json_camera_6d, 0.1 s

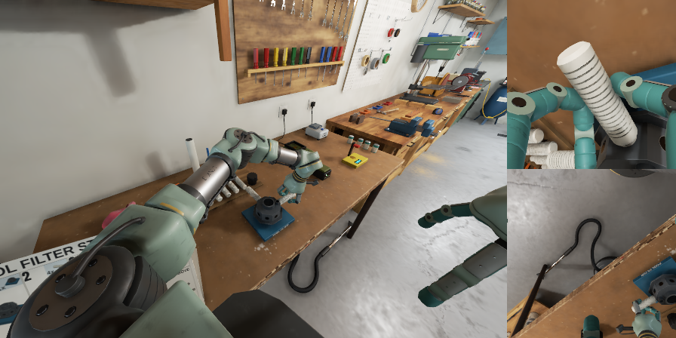R 300 143 238, 0 81 59, -79 -36 50, 142, tips 0 -82 147, 71 41 147, -71 41 147. L 150 125 779, -20 62 76, 56 70 -44, 17, tips 0 26 146, 6 -10 140, -4 -11 140. Base. Head 38 36. Camera 631, -1 -80 -59
{"right": {"position": [0.300, 0.143, 0.238], "rotation": [-0.615, 0.466, -0.636, -0.788, -0.363, 0.497], "gripper": 0.142, "thumb": [0.000, -0.082, 0.147], "index": [0.071, 0.041, 0.147], "middle": [-0.071, 0.041, 0.147]}, "left": {"position": [0.150, 0.125, 0.779], "rotation": [0.803, -0.340, 0.489, 0.562, 0.703, -0.435], "gripper": 0.017, "thumb": [0.000, 0.026, 0.146], "index": [0.006, -0.010, 0.140], "middle": [-0.004, -0.011, 0.140]}, "base": [0.000, 0.000, 0.000], "head": [0.661, 0.630]}

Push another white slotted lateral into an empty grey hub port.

{"right": {"position": [0.298, 0.143, 0.236], "rotation": [-0.615, 0.468, -0.634, -0.788, -0.362, 0.498], "gripper": 0.142, "thumb": [0.000, -0.082, 0.147], "index": [0.071, 0.041, 0.147], "middle": [-0.071, 0.041, 0.147]}, "left": {"position": [0.139, 0.136, 0.775], "rotation": [0.806, -0.318, 0.500, 0.553, 0.706, -0.442], "gripper": 0.016, "thumb": [0.000, -0.010, 0.126], "index": [-0.016, 0.009, 0.120], "middle": [0.017, 0.009, 0.119]}, "base": [0.000, 0.000, 0.000], "head": [0.660, 0.630]}
